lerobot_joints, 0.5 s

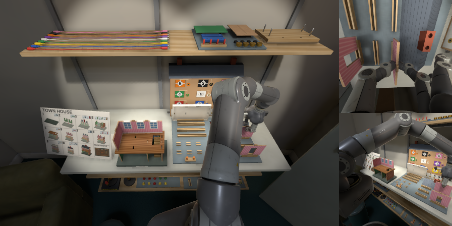R joints 28 61 -42 74 29 68 -80, 500 -532 120, 8 -3 -100, 95 -29 9, 0, tips 0 -11 175, 30 109 170, 0 12 177, -30 107 170. Torso joints 777. Base. Camera 18 132 890, 68 -21 -70, -30 -96 0
{"j1.pos": 27.5, "j2.pos": 61.2, "j3.pos": -42.2, "j4.pos": 74.1, "j5.pos": 29.0, "j6.pos": 68.1, "j7.pos": -79.9, "grip.pos": 0, "thumb_x.pos": 0.0, "thumb_y.pos": -10.5, "thumb_z.pos": 175.1, "index_x.pos": 30.3, "index_y.pos": 109.0, "index_z.pos": 169.7, "middle_x.pos": 0.0, "middle_y.pos": 12.0, "middle_z.pos": 177.2, "ring_x.pos": -30.3, "ring_y.pos": 107.0, "ring_z.pos": 169.7, "t1.pos": 777.5, "forward.pos": 0.0, "left.pos": 0.0, "turn_left.pos": 0.0}

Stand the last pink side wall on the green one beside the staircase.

{"j1.pos": 19.6, "j2.pos": 54.7, "j3.pos": -46.9, "j4.pos": 82.2, "j5.pos": 27.5, "j6.pos": 68.3, "j7.pos": -69.8, "grip.pos": 0, "thumb_x.pos": 0.0, "thumb_y.pos": 10.7, "thumb_z.pos": 163.4, "index_x.pos": 30.3, "index_y.pos": 108.4, "index_z.pos": 170.3, "middle_x.pos": 0.0, "middle_y.pos": -22.1, "middle_z.pos": 157.7, "ring_x.pos": -30.3, "ring_y.pos": 95.5, "ring_z.pos": 176.0, "t1.pos": 777.5, "forward.pos": -0.1, "left.pos": 0.0, "turn_left.pos": 0.0}
